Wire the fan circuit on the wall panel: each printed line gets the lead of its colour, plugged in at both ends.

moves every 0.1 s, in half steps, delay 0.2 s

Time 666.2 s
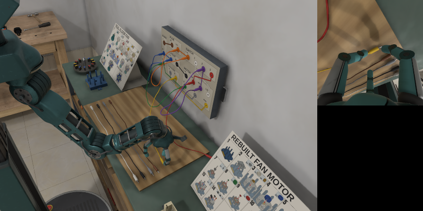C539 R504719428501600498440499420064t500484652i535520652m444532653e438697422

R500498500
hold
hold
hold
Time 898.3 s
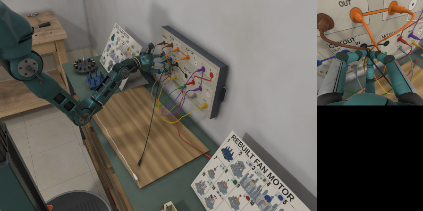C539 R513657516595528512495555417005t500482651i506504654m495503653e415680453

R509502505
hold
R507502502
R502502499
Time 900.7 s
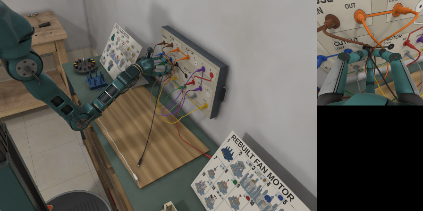C539 R514657516594516530515559421017t500483653i514508653m485509652e413682448

R499500498509480485500
R499498498509480485500
R499498498507484489500
R499496498504490492500
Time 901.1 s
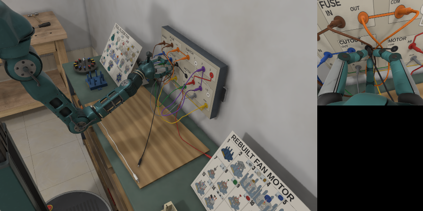C539 R513657516590505543531562427017t500484653i514508653m485508652e413683444

R498498501502496496500
R500500500
hold
hold
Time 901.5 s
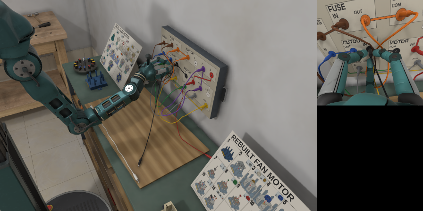C539 R513657516587500548538562431017t500484653i514508653m485508652e414683443

hold
R498498501t500505500i495497500m504498501
R497498500m504498500
R497500500t500505500i495497500m504498500
Rt500503499i495497498m504497498
Rt500510495i487492492m514492493
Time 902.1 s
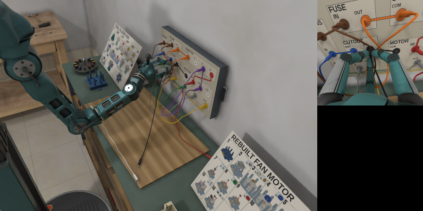C539 R513657516587500548538562431009t500488653i511506653m488507653e414683443

R501500502t500516491i479488485m522488486
R505500503t500515492m521488486
R508500507t500508496i487492492m513493492
R514500511t500507497m512493493
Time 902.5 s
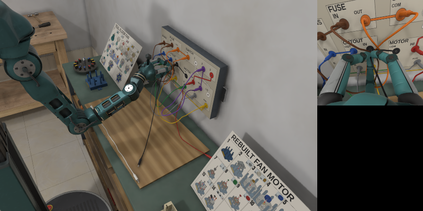C539 R513657516588500548538562431001t500493651i508505652m491505652e414683443

R520500515t500507496m513492492
R527502517t500508495i485492491m514492491
R531502519i486492491m514492492
R531504519t500508496i486492492m513493493
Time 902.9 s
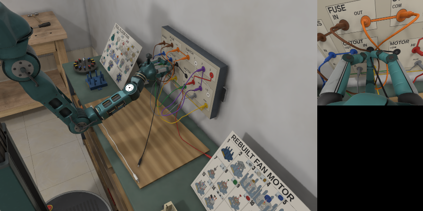C539 R513656517588500548538562431001t500493651i508505652m491505651e415682444

R528502516t500505498i490494495m510495496
Rt500502500i494496497m506497498
hold
Rt500502499
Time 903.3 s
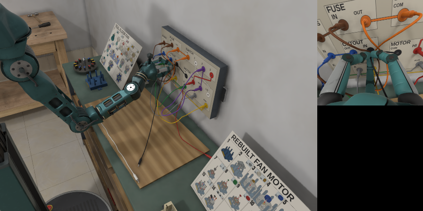C539 R514656517587500548538562431002t500493651i508505652m491505651e417681445

R528502516
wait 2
R513502507
R502502499
R497502497t500503499
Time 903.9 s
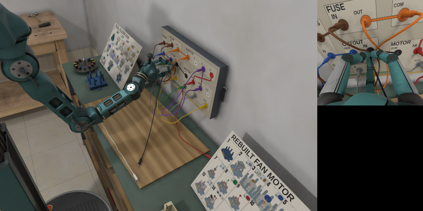C539 R515656517587500548538562431002t500492651i509505652m491505650e417681445

R496502495t500504498i492495495m508496496
Rt500505498i491495495m509495496
R499500498t500506497i489494494m510494495
Rt500507497m511494494
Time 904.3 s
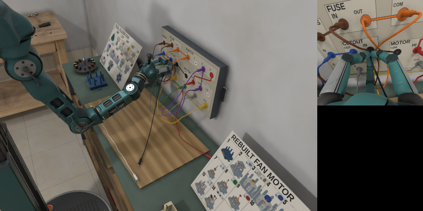C539 R514657517588500548538562431003t500492651i509505652m491505652e415682444

Rt500508496i487493493m512493493
Rt500509495i486492491m513493492
Rm513492492
Rt500508496i487493492m512493493
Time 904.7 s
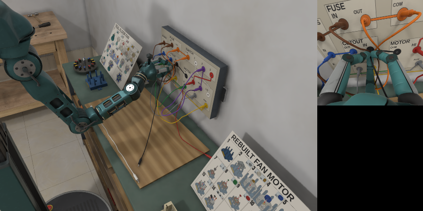C539 R514657517588500548538562431002t500492651i508505652m491505652e415682444

Rt500505497i491495494m509495495
Rt500499499i498499498m502499498
Rt500495501i503502500m497502500
Rt500494501i504502500
Rm497502501
hold
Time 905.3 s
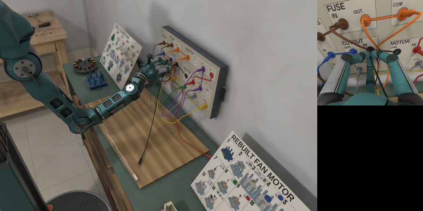C539 R514657517588500548538562431005t500490651i509505652m490506652e415682444

R499500498
R496500498m500500501
R495500497t500501500m501500500
R491498495
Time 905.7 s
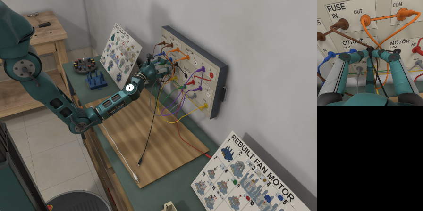C539 R514657517588500548538562431012t500486652i512507652m488507653e415682443

R480500488
R466500481
R450500471
R436498462
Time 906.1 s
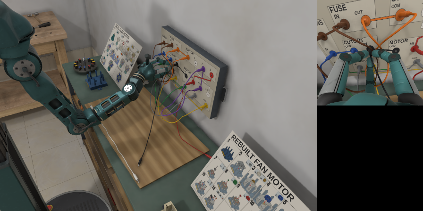C539 R511657515588500548538562431011t500487652i512507652m488507653e412683442

R424500456
R417500451
R416500450
R420500449
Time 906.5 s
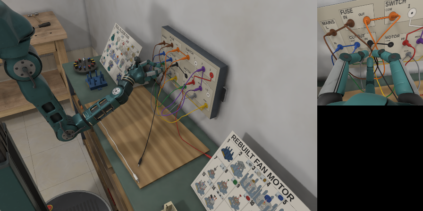C539 R498657508588500548538562431011t500487652i512507652m488507653e401687435

R433514436497496505500
R449528421490492513500
R465538410485490520500
R477544408480492526500
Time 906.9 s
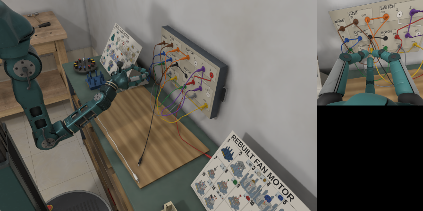C539 R481658497587502549538562431011t500487652i512507652m488507653e383688425

R485546415478494530500
R492544424478498533500
R499540432479502535500
R502538436479506535500
